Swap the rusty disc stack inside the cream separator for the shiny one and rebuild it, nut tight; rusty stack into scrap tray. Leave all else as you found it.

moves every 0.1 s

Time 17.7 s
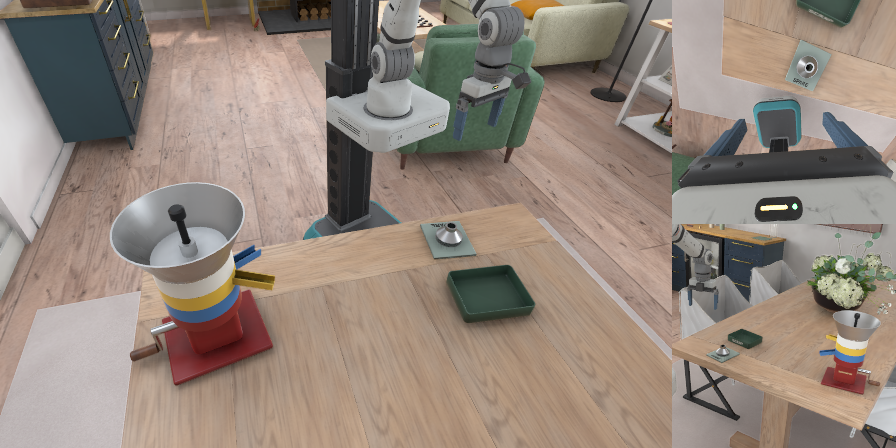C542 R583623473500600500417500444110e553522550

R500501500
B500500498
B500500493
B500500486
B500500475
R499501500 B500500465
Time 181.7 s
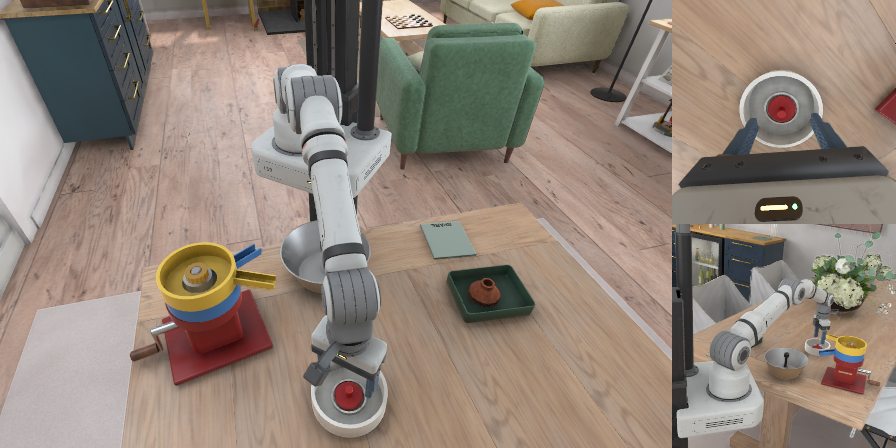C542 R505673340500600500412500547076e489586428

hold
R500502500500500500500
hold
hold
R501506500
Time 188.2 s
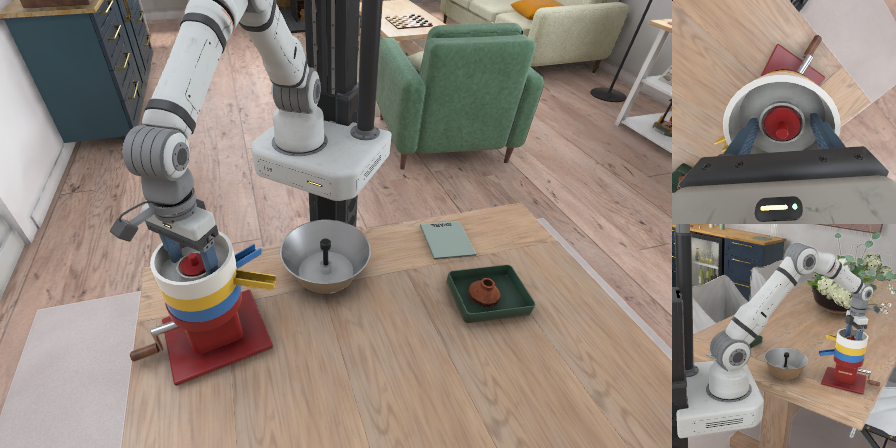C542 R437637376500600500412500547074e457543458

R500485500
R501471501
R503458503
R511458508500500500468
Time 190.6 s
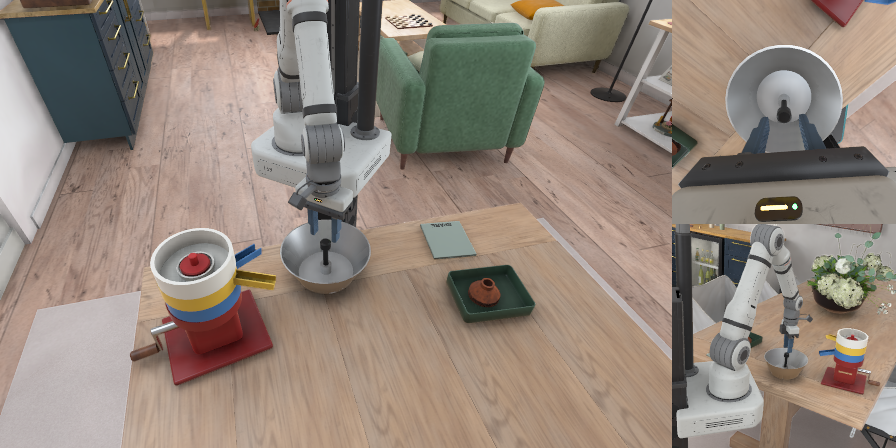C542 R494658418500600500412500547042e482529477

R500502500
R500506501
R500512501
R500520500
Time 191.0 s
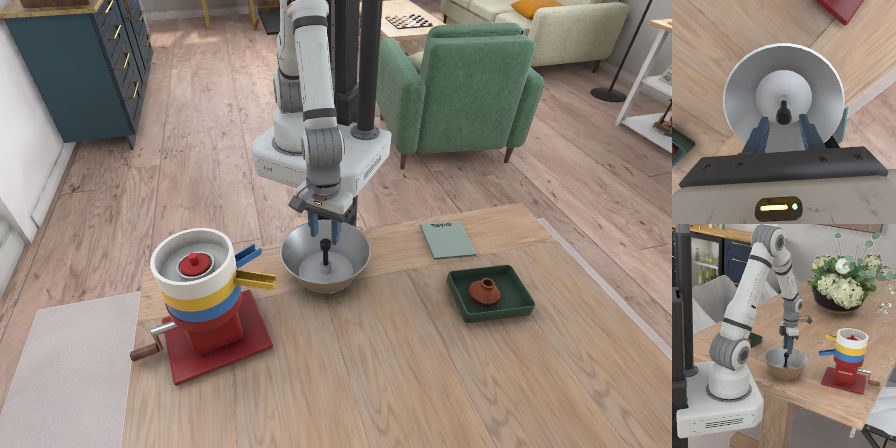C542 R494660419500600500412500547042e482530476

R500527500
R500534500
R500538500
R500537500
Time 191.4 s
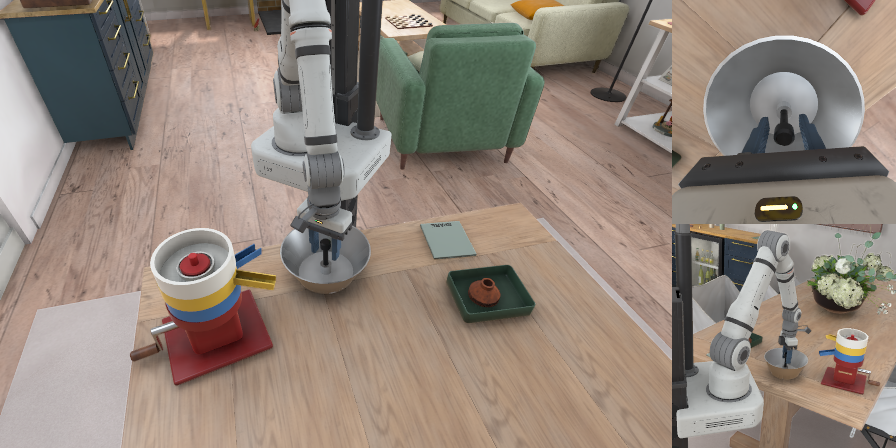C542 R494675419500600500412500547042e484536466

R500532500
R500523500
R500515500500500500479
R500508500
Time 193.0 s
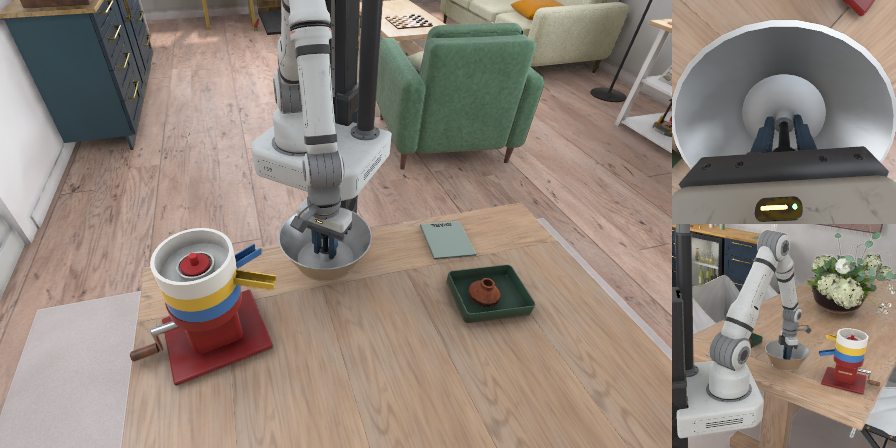C542 R494669418500600500412500547027e483534469

R494439496
R492441494
R489441491
R485443488
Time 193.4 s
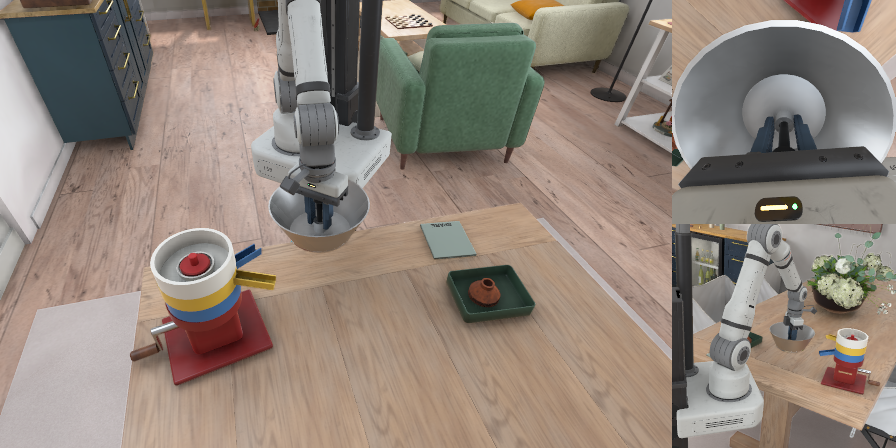C542 R491648417500600500412500547027e479526485

R481445485
R475450480
R469456476
R463465472
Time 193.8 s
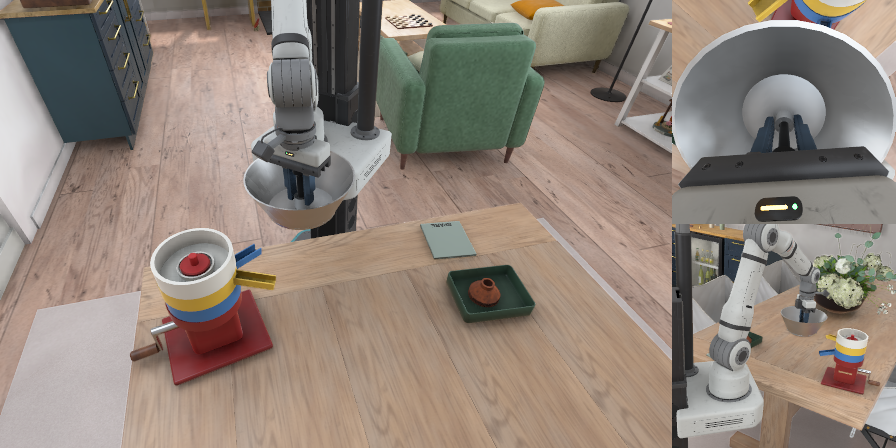C542 R481624409500600501412500547027e475524491

R459474468
R455485466
R453493464
R452498464
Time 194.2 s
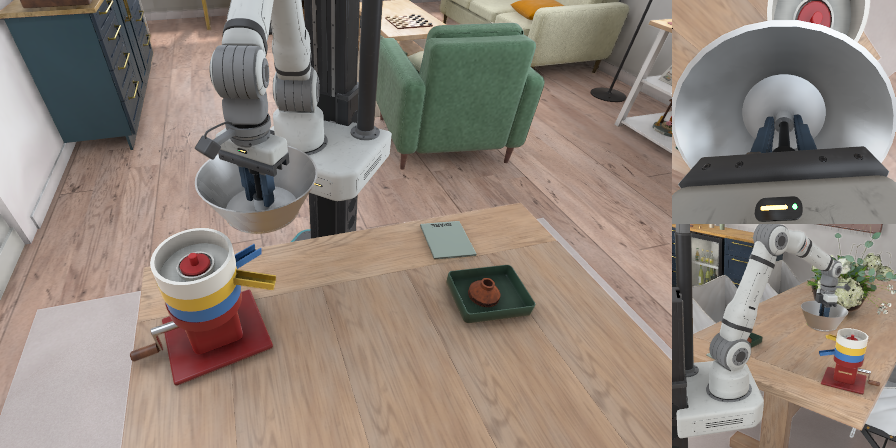C542 R463617396500600501412500547027e470527482

R452500463
R452502464
R454503465
R463505472
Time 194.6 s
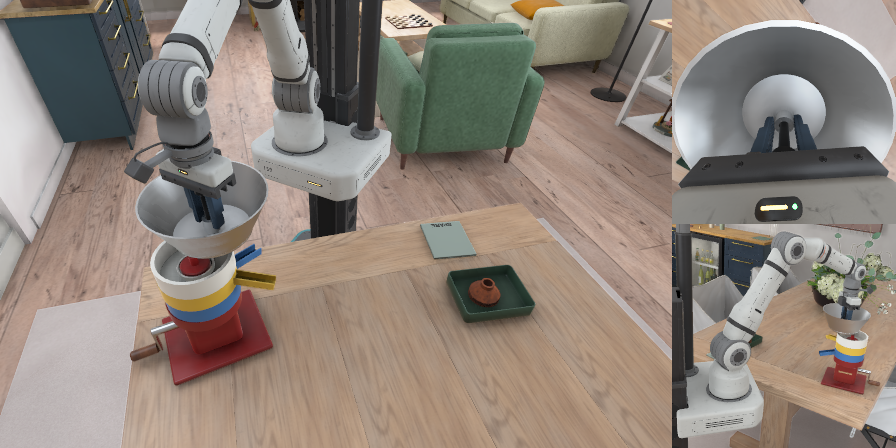C542 R444617381500600501412500547027e462534469

R474507480
R487505490
hold
R500499500
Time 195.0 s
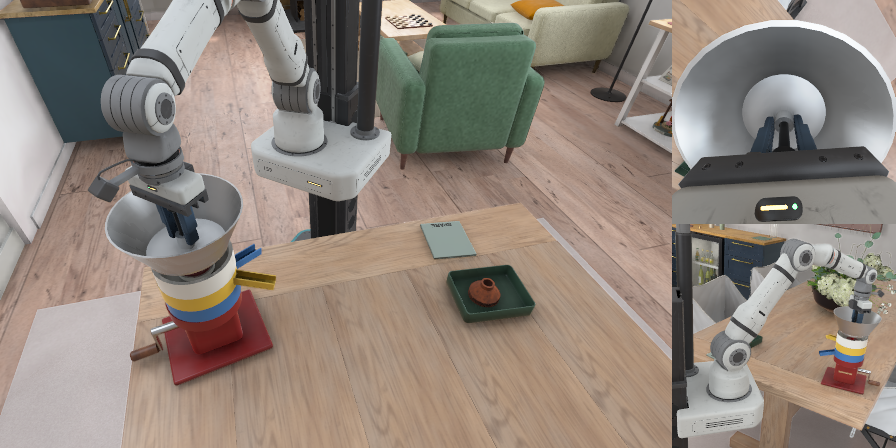C542 R437619376500600501412500547027e458539463

hold
hold
R501506500499500500500
R501511500
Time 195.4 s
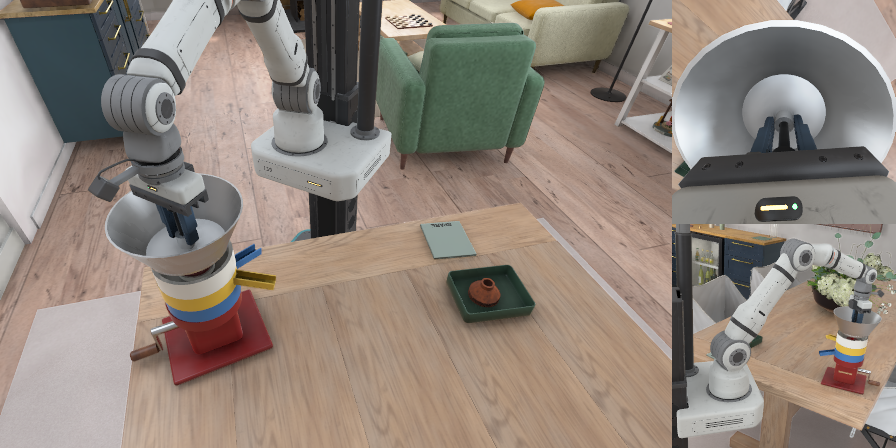C542 R437620375500600500412500547027e458539463

R501514501
R500511501
R500506501
hold
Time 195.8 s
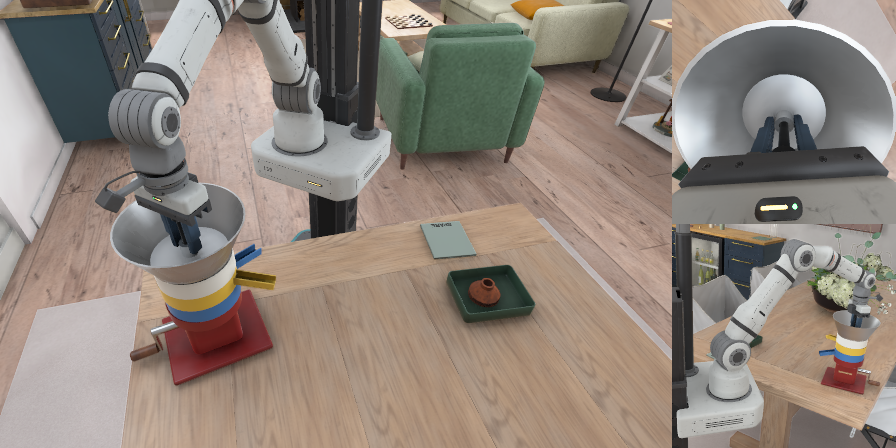C542 R437624376500600500412500547027e458539462

hold
R500502500500500500513
hold
hold
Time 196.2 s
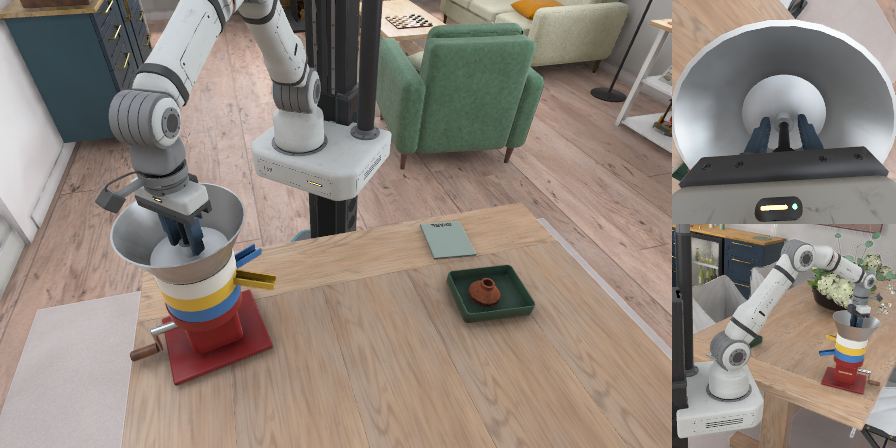C542 R437624375500600500412500547039e458539462

hold
R500496501
R500485501
R500470500
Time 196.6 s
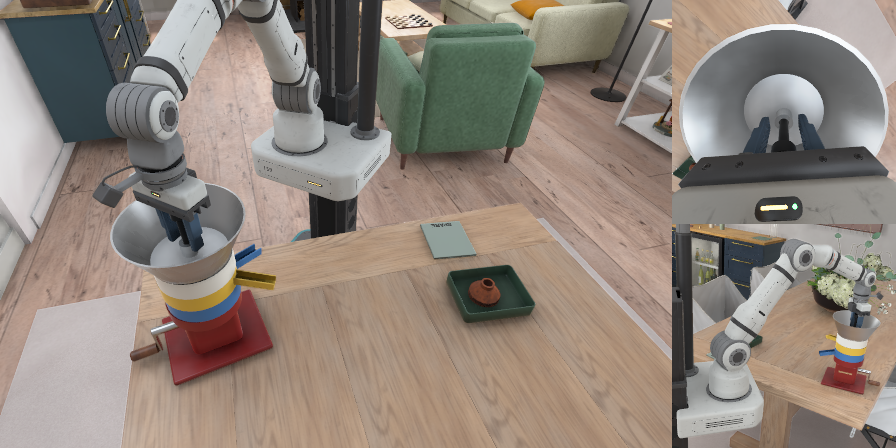C542 R437621376500600500412500547040e458539463

R500457500
R500451501
R501451503
R503459511500500500530
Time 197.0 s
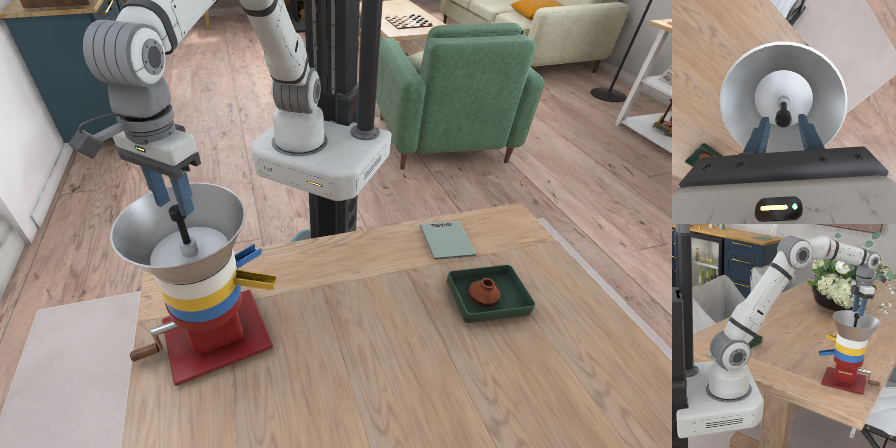C542 R437603376500600499412500547040e459536466

R506469523
R508479531
R508488531
R505496522
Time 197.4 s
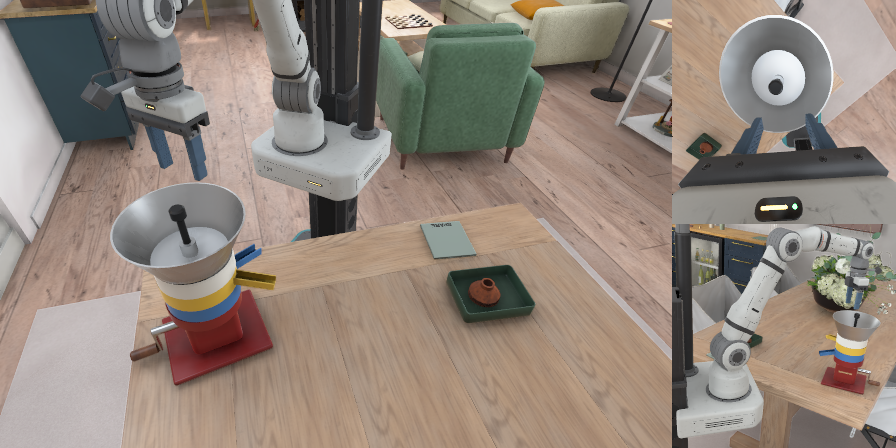C542 R440593386500600499412500547061e462530477

R502500510
R500501503
hold
hold
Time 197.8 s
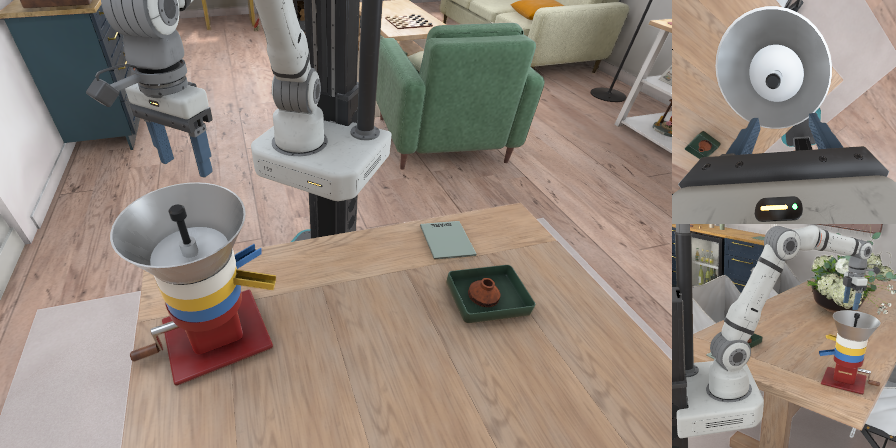C542 R440593389500600499412500547070e463529479

hold
hold
hold
hold
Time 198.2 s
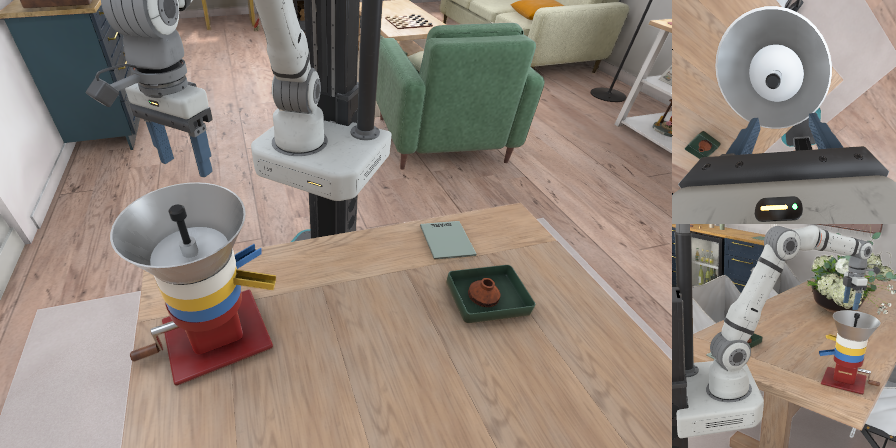C542 R440593389500600499412500547070e462529479

hold
hold
hold
hold
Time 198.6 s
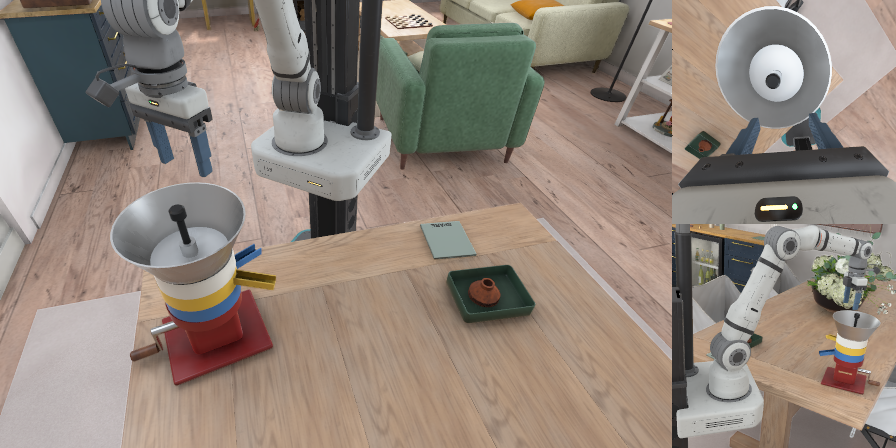C542 R440593389500600499412500547070e462529479

done
